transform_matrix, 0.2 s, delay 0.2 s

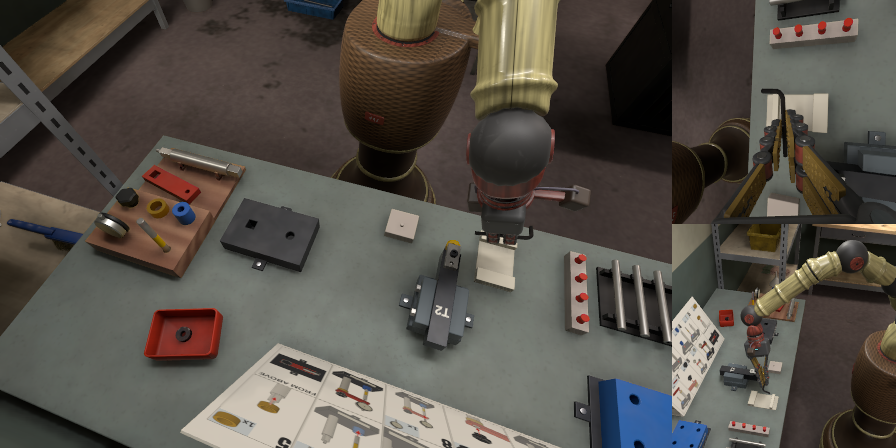R 556 390 102, -30 27 -92, 94 23 -24, 5. Base. Camera 952 273 630, -45 -25 -86, -46 89 -1
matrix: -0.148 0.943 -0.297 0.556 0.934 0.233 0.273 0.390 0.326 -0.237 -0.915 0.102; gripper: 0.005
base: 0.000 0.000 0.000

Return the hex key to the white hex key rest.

matrix: 0.575 0.800 -0.172 0.556 0.781 -0.474 0.406 0.391 0.244 -0.368 -0.897 0.087; gripper: 0.000
